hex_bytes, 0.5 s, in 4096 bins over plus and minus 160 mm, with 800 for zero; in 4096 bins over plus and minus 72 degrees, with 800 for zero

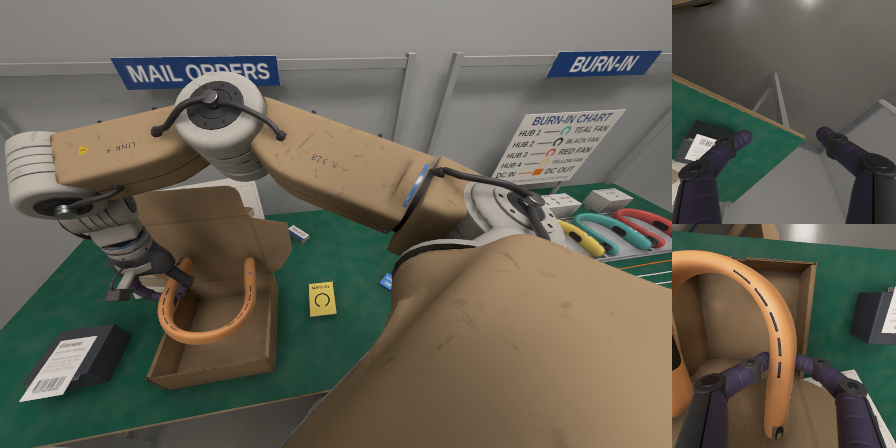R -348 429 246, -7 100 -1, -98 -7 -17, 20, tips 0 -19 145, 0 17 144. L -586 406 -129, -32 94 14, -66 -11 -75, 67, tips 0 42 146, 0 -42 147. Base. Head -57 42. Camera 632, 0 68 74, 100 0 0

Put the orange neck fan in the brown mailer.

7E57ADB3E79480380DF6C8008008008008008007FE802803800800800770800800800800800800800800800800800
